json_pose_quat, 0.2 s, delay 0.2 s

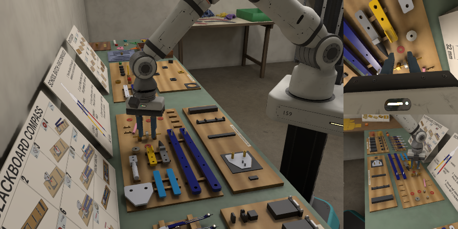R 523 -386 50, 0 0 -100, 41 -91 0, 30. Base. Camera 1147 132 511, -74 -50 -44, -55 83 -1
{"arm": {"position": [0.523, -0.386, 0.050], "rotation": [0.002, -0.978, -0.208, -0.001], "gripper": 0.030}, "base": [0.000, 0.000, 0.000]}

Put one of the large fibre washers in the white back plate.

{"arm": {"position": [0.523, -0.386, 0.018]}}
